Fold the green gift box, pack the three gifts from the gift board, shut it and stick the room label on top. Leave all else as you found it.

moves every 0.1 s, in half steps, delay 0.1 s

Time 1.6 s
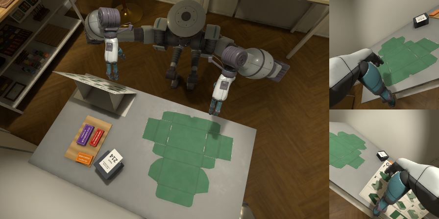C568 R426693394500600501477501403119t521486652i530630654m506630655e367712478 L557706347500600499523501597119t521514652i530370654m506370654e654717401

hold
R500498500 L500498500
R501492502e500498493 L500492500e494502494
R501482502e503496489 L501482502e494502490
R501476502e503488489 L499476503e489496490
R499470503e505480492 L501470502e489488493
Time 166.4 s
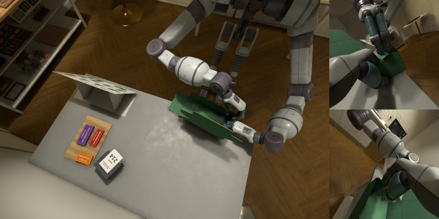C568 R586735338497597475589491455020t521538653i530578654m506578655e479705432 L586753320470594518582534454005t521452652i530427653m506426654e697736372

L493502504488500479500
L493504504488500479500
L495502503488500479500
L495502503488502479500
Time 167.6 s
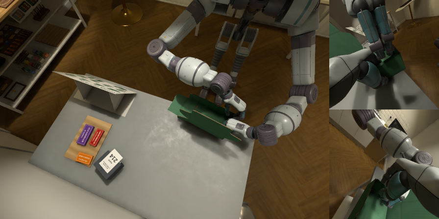C568 R587736337497597475589491455020t521538653i530578654m506578655e480705432 L585754320491599505586510450004t521452652i530428652m506428653e695731367

R500518500
R497520502 Lt501477491i500511497m500506498
R496522500i500500501
R497520499
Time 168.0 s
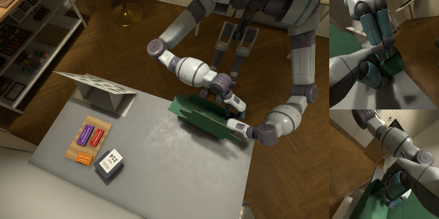C568 R587737337498597474589489455020t521538653i529578654m506578655e480705433 L585754320491599505586510451004t521452652i530428653m506427653e695731367

hold
Ri501501501
R497522499
R497528499i502502501
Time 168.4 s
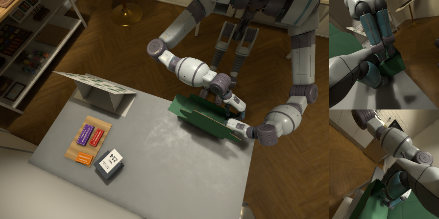C568 R588737337499597474588489455019t521538653i529577654m506578655e480705433 L585754320491599505586510451004t521452652i530428653m506427653e695731367

R496534500
R496540500
R496546500i502503501
R495552499
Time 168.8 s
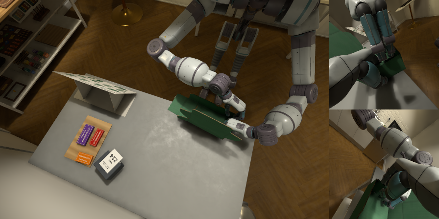C568 R588737337500596473588487455019t521538653i530576654m506578655e479706434 L585754320491599504586510451004t521451652i530428653m506427654e695731367

R493556500i502504502
R493562500
R493568500i502505503
hold
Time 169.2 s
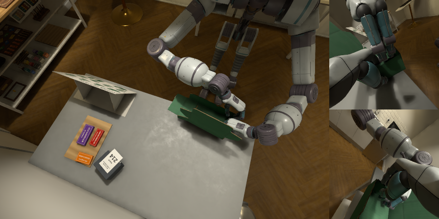C568 R588738337502596472588485455019t521538653i530576653m506578655e479707434 L585754320491599504586510451004t520451652i530428653m506427654e695731367

Ri502506503
R492568498i502507503
hold
Ri502508504
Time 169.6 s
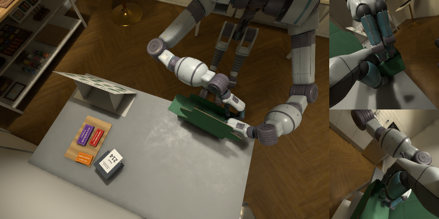C568 R588738338502596472588485455019t521538653i529576653m506578655e479707435 L585754320491599504586510451004t520451652i530428653m506427654e695731367

hold
Ri503508504
Lt501479491i499513495
Ri503508503
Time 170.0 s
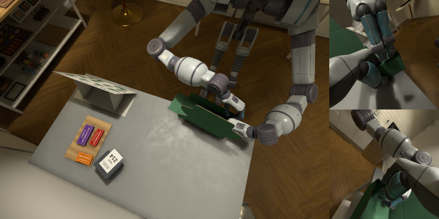C568 R588738338502596472588485455019t521538653i529577655m506578655e479707435 L585754320491600504586510451004t520451652i530427654m506426654e695731367

R493564497
R493544497
R493522497
R492500498i503507502
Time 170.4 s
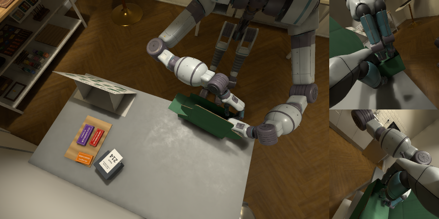C568 R587737338501596473588487455021t521538653i530580656m506578655e479707435 L585754320491600504586510451004t520450651i530427654m506426654e695731367

R489482504
R476472514i501503500
R462470523i498496498 Lt501481492
R454480528i498494498
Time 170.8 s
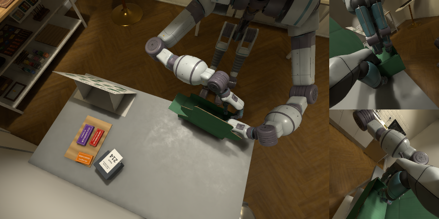C568 R582732340498597475589490455022t521538653i532583656m506578655e476703436 L585754320491599505586510450004t520450651i530427654m506426654e695731367

R455486527i498495498
R473494516e480482521
hold
hold
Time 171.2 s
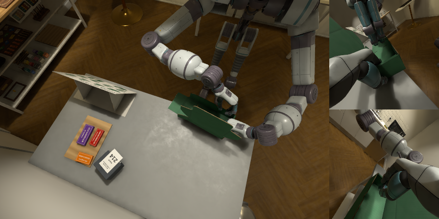C568 R575730344497597475589491455020t521538653i530578654m506578655e471699442 L585754320491599505586510450004t520450651i530427654m506426654e695731367

R502502499
R493500504
R459496522504500500500
R423492539508498498500 L501502502
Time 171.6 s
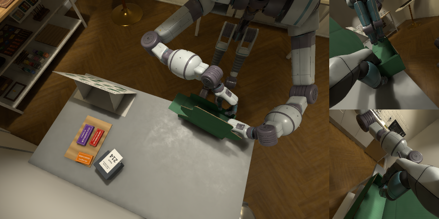C568 R573730346497597476589491455020t521538653i530578654m506578655e469698444 L585754320491599505586510450004t520450651i530427654m506426654e695731367

R398494544510498497500 L512500504502496499500
R392498541510498497500 L523500507502492499500
R392504534510498497500 L530502508500490500500
R393506527511498498500e469472572 L530502508500490500500
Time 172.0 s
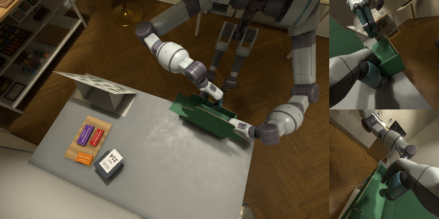C568 R551729355500598481589492456020t521538653i530578654m506578655e460693462 L589754321491599505588510455004t520450651i530427654m506426654e700731369

R389508522511498498500e473472565 L531502505500488500500
R387508518511500498500e480476556 L529502506500488500500
R387512514512500497500e485484546 L530504508500490500500
R387512507512498497500e490486534 L529500506500490500500
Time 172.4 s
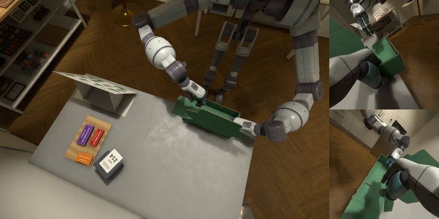C568 R528730359502599488590493456020t521538653i530578654m506578655e456688474 L595754322491599503592510462004t520450651i530427654m506426654e708732373

R388514499510498497500e493490520 L529502506502490499500
R389514494511498498500e496492509 L529502506502490499500
R388514492511498498500e498496501 L518502503501494502500
R395510492509498499500e500496496 L507500500
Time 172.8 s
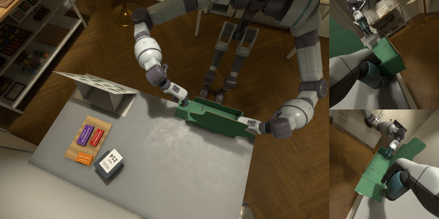C568 R505732359505600495590493457020t521538653i530578654m506578655e455687477 L601754323490599503594510468004t520450651i530427654m506426654e714732376

R434510495507500500500e500496496
R475504496e500498496
hold
R503500501
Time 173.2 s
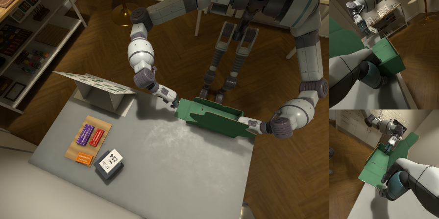C568 R496734358505600498590494457020t521538653i530578654m506578655e454686477 L601754323490599503594511468004t520450651i530427654m506426654e714732376

hold
Lt501482493i500514494m500509496
Lt501491497i500507497m500505498
Lt500499500i499500500m501500500
Lt500501500i500499500m500499500
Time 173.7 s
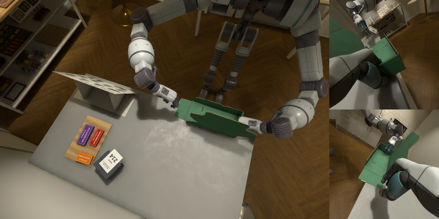C568 R496733358505600498590495457020t521538653i530578654m506578655e454686477 L601754323490599503594511468005t520451652i530427653m505426654e714732376

Li500499500m500499500
Lm500499500
Lt500501500i500499500m500499500
Lt500505500i500495500m500495500
Lt501513500i500490500m500493499
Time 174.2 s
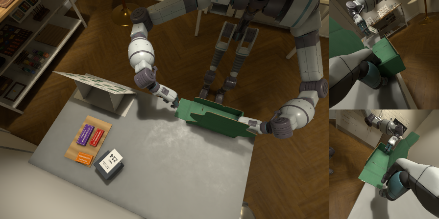C568 R496733358505600498590495457020t521538653i530578654m506578655e454686477 L601754323490599503594511468009t520453652i530424654m506423655e714732376

Lt501512501i500492501m500495500
Li500497501m500498500
L500490500
L500468500i500502500
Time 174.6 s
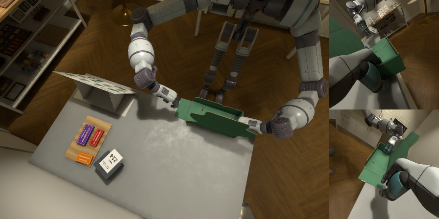C568 R497733358505600498590495457020t521538653i530578654m506578655e455686477 L601754323490599504594511468029t521466653i530416655m505417654e714732376

L500444500499496498500
L496426500500488496500
L485418506499480494500
L470418516499476491500
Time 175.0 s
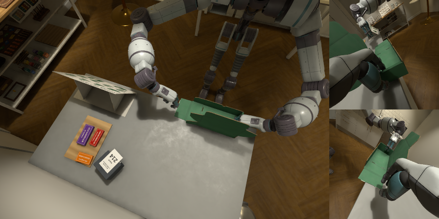C568 R497733358505600498590495457020t521538653i530578654m506578655e455686477 L600742323492600502596509474029t521466653i530417655m505417654e714728372

L449438528498474489500
L426470540498472489500
L424502541499470494500
L444520531500468496500
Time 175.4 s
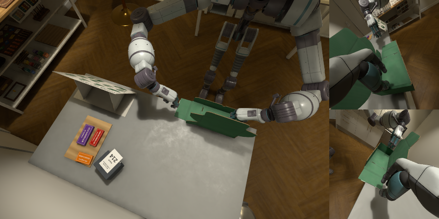C568 R497734359505600498590495457020t521538653i530578654m506578655e455686477 L589731330499600501600501493029t521466653i530418655m506417654e706727368

L469530518499466498500
L487532510498464501500
L497532507498464501500
L498534504500464500500
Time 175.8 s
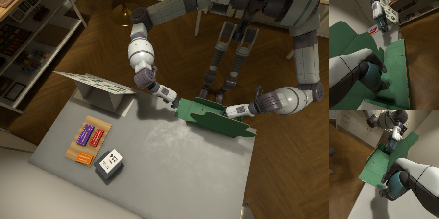C568 R497733358505600498590495457020t521538653i530578654m506578655e455686477 L583737333500600500598500519029t521466653i530418655m506417654e705732371

L496542505500468500500
L498558504500476500500
L499562503498486501500
L500558500498494501500
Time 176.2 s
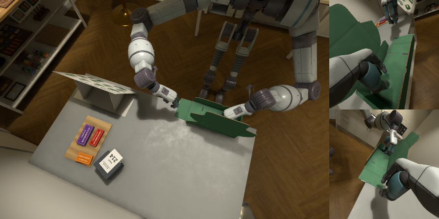C568 R496734359505600498590495457020t521538653i530578654m506578655e454686477 L582747334500600501592499539029t521466653i530418655m505417654e706738377

L502548499
L500536500
L500524500
hold
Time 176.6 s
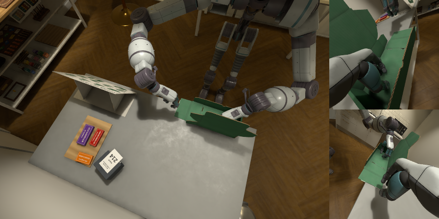C568 R497733359505600498590495457020t521538653i530578654m506578655e455686477 L582755334500600500592500540029t521467653i530418654m506417654e707740380

hold
Lt501497500i500502500m500502500
Lt501493499i500504499m500503499
Rt506502500i500506501m500501500 Lt501492499i500505499
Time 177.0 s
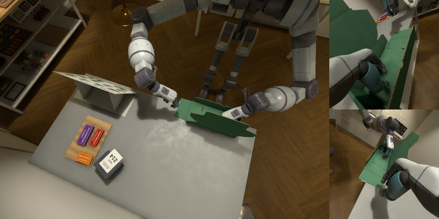C568 R497733359505600498590495457020t521538653i530578654m506578655e455686477 L582755334500600500592500540028t521467653i530418654m506418654e707740380

Rt535517496i502532501m500515504
Rt557538481i505568489m499553505
Rt554558462i506574476m500587487 L497518499t501494499
Rt524565449i506560466m501580474
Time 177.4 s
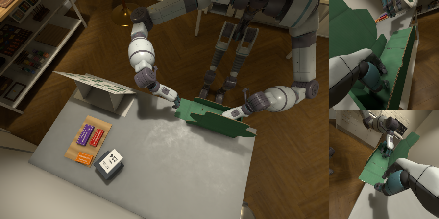C568 R497733359505600498590495457040t570564643i533631651m505617662e455686477 L582755334501600501592499540022t521464653i530423653m506420654e707740380

Rt492554456i503532475
Rt485531474
Rt490511492i500505495m500512488 Lt501494499
Rt494502500i500502498
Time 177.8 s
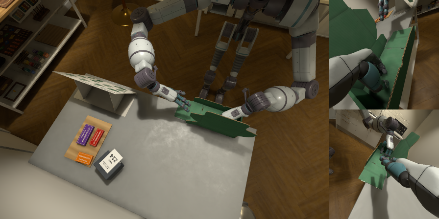C568 R497733359505600498590495457031t576627592i537676621m506681635e455686477 L582755334501600501592499540022t521464653i530423653m506420654e706740380

R486520492t496501501 L497516499t501496499i500499500
R465554484t498501499m500502498 L497512499t501497500i500498501m500499501
R450580474501500502500t500501499 L496510498t501499500i500497501
R448586463502502503500
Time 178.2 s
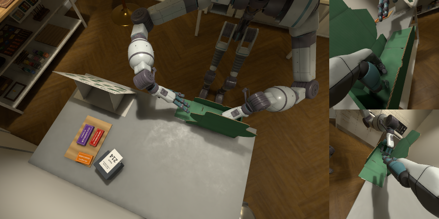C568 R492740357505600498590495457035t572628592i537677620m506689626e456690475 L582755334501600500592499540023t520464653i530423654m506420654e706740380

R459578447 L499510498t501500500m500499500
R470568430502502503500t500499500e528524430 Li500497501
R498556427500500504500t501500500e529520427
R539544437t499500500e527520440 Lt501500500
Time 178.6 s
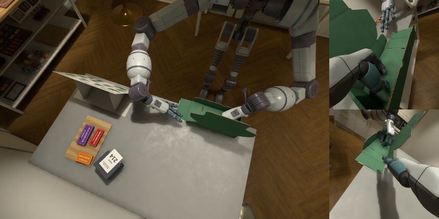C568 R484756345504600500590496456035t573628592i537677620m506689626e461696461 L582755334500600500592499540025t521465653i530421654m506419654e707739380

R570536458e521522462 Lm500499500
R579520476e514516480
R559512490
R528506497 Li500497500
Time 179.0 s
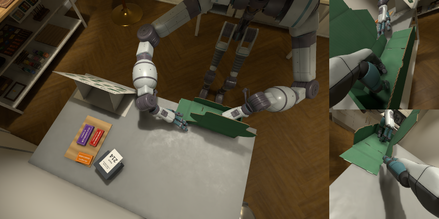C568 R497762338502600500590498456035t572628592i537677620m506689626e465700456 L582755334500600500592500540025t521466653i530421654m505418654e707739380

hold
hold
Lt501499500i500499500
R501500513 L500512500t501497500i500501500m500501500
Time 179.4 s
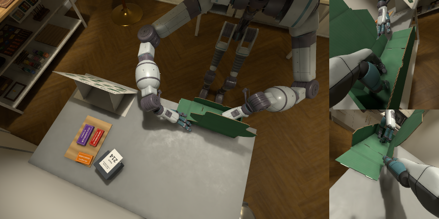C568 R499762338502600499590498456035t572628592i537677620m506689626e465700456 L582755334500600500592500540026t521465653i530420654m505418654e707739380

R502500538 L500516500t501496500
R508500556 L498518501
R519500559i501500500
R531498552e483490545 Lt501498500
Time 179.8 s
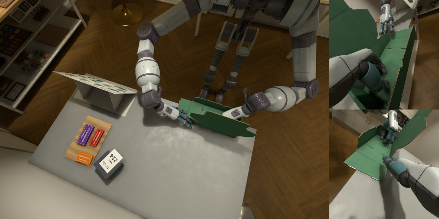C568 R501762346502600499590498456035t572628592i536677619m506689626e461699465 L582755334500600500592499540025t521465653i530420654m505419654e707739380

R539500546502500499500 L499520498t501499500i500499500
R541500545i503500500
R539502546 Lt501499500i500498501m500499500
R540502536 Lt501500500
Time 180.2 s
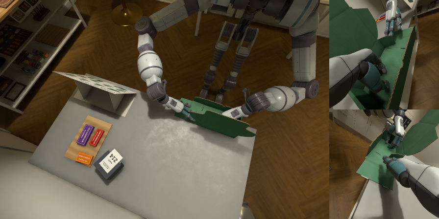C568 R509762357501600499589498455035t572628592i538677620m506689626e459697474 L582755334501600501592499540025t521465653i530420654m506419654e706739380

R549500520i500500499
R555502498m501501499
R555502474i499500500e510508466
R543502456m501501499
